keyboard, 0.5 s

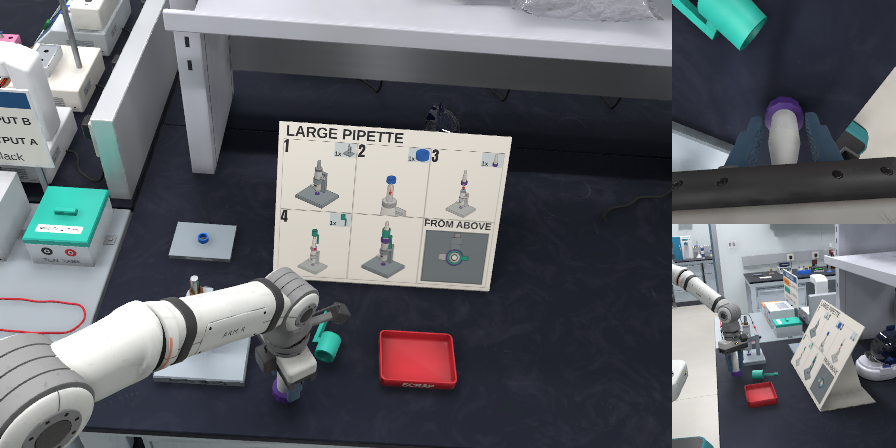R -23 941 529, 0 100 0, 51 0 -86, 44. Camera 977, 5 73 68, 100 -6 0

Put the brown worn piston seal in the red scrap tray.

> r45
